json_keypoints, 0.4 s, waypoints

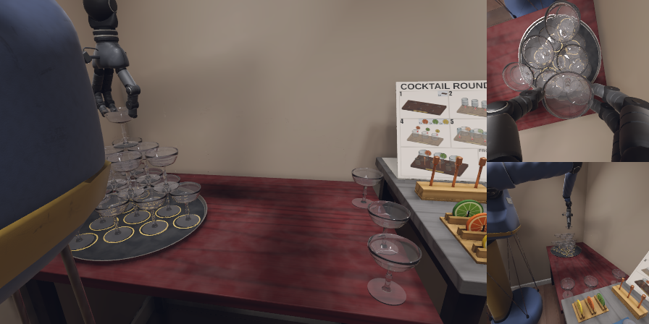R 715 202 324, 1 0 -100, 32 95 0, 80, tips 0 -53 176, 15 49 178, -15 49 178. Camera -13 -315 446, 92 20 -34, 21 -98 -3
{"arm": {"points": [714.0, 202.3, 444.4, 698.6, 154.8, 324.4, 730.9, 249.2, 324.3], "thumb": [0.0, -53.3, 176.5], "index": [15.2, 49.5, 178.0], "middle": [-15.2, 48.7, 177.8]}}

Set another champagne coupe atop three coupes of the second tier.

{"arm": {"points": [713.4, 202.0, 442.1, 700.6, 161.5, 322.1, 728.1, 241.8, 322.1], "thumb": [0.0, -45.5, 176.1], "index": [15.2, 43.1, 177.6], "middle": [-15.2, 41.8, 177.4]}}
